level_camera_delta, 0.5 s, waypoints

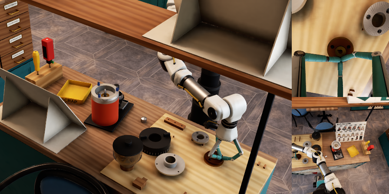R 373 1148 1171, 0 100 0, 77 0 64, 2, tips 0 -6 165, 7 4 167, -8 4 167. Base. Camera 1991, 4 58 81, 100 -6 0

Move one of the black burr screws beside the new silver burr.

R488469531500492500498t500502500i496498498m505497498 B500500500
